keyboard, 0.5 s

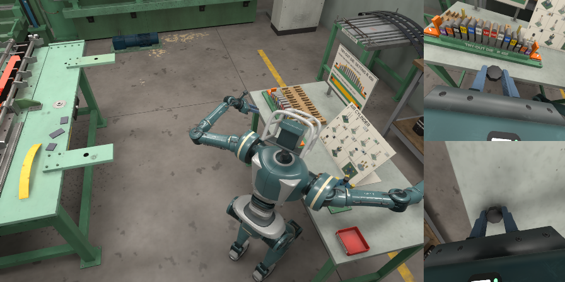R 1087 1356 819, 1 100 0, -94 1 -35, 32. L 275 1229 1423, 85 50 18, 21 0 -98, 32. Base. Camera 2229, -1 73 68, 100 1 0

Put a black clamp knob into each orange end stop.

R> a2 r33 x32 L> x32
